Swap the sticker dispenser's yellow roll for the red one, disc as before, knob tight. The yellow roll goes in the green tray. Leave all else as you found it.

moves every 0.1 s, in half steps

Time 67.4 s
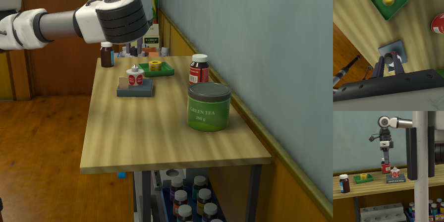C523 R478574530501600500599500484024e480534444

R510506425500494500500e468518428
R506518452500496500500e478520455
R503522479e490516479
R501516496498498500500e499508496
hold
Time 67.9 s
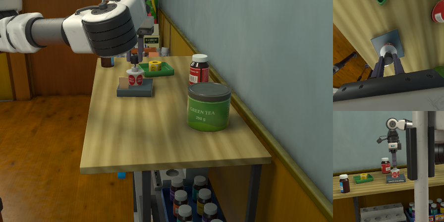C523 R479578521500600500599500487024e475539433

hold
R500500500
hold
R500502502
R500504502
R500508502
R500510500
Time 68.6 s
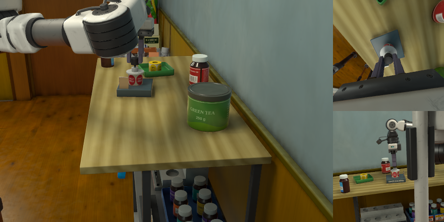C523 R479580522500600500599500487024e475539434

R500510500
R500512500
R500512500
R500512500
R500500500
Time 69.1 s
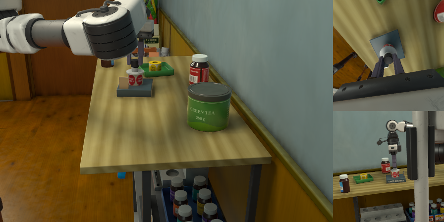C523 R479581522500600500599500487024e475540434

hold
hold
hold
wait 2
R500502500500546500500
R500502500500590500500e493474495
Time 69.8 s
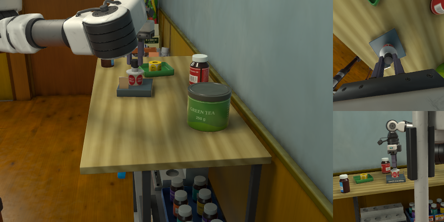C523 R479581522500600500594500465024e475540433

R500502500500604500500
R500502500500606500500e491466495
R500502500500606500500
R500502500500606500500e491468495
R500502500500606502500
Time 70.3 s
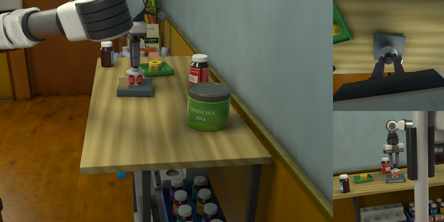C523 R479581522500600500522500402024e473531432

R500502500500608500500e489464498
R502502500500608500500e487460498
R502502500500606500500e486458498
R502502500500606500500
R502502500500606500500e494484499
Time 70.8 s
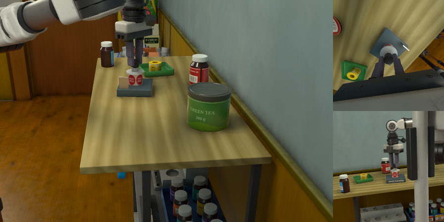C523 R479581522500600500429500429024e470521432

R502502500500606500500e498496500
R502502500500606500500
R500502500500608500500e502506500
R500502500500608502500
R500502500500606502500e504510497
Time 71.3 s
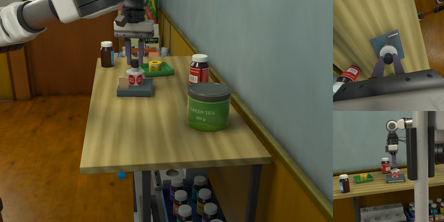C523 R479581522500600500402500522024e469520432

R500502500500606500500
R500502500500606502500e502504500
R500502500500606502500e502508498
R500502500500606500500
R500502500500606502500e500502498
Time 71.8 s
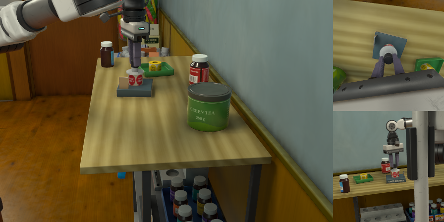C523 R479581522500600500466500594024e469519432

R500502500500606502500
R500504500500606500500e502504498
R500504500500606500500e502508498
R500504500500606500500e500500498
R500504500500608500500e502506498
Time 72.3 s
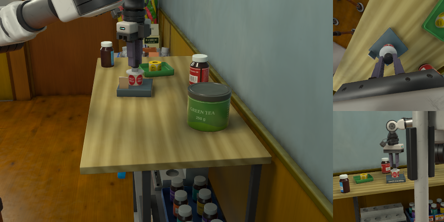C523 R479581522500600500561500580024e469519432

R500504500500608500500
R500504500500606500500
R500504500500598500500
R500504500500562500500
hold
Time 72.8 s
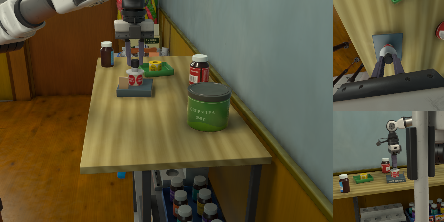C523 R479581522500600500599500514024e467515433

hold
hold
R500500500500500500500
hold
hold
hold
R500500500500500500512
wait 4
